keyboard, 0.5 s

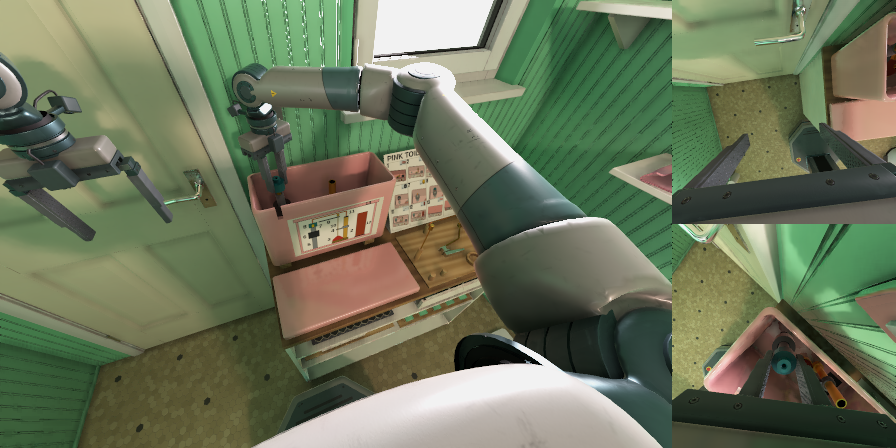R -174 419 535, 0 100 0, 59 0 80, 41. L -416 336 299, 0 100 0, 94 0 34, 128. Base. Head -20 48. Camera 1470, 0 75 67, 100 0 0

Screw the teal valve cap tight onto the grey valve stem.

R> f11 x40
